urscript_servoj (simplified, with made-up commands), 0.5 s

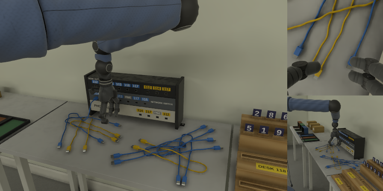R joints 92 38 -112 105 -69 -5 154, 728 -198 71, 2 0 -100, 100 3 2, 54, tips 0 -39 163, 15 38 165, -15 37 165. Torso joints 727. Base. Camera -197 -680 624, 87 29 -39, 30 -95 -4
servoj([1.5997, 0.6572, -1.9470, 1.8261, -1.2127, -0.0910, 2.6943])
rq_move(164)
set_thumb([0.000, -0.039, 0.163])
set_index([0.015, 0.038, 0.165])
set_middle([-0.015, 0.037, 0.165])
set_torso([0.727])
set_base([0.000, 0.000, 0.0000])

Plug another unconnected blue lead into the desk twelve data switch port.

servoj([1.5598, 0.6416, -1.9428, 1.7633, -1.1938, -0.1076, 2.7595])
set_middle([-0.015, 0.038, 0.165])
set_torso([0.726])
set_base([0.000, 0.000, -0.0003])
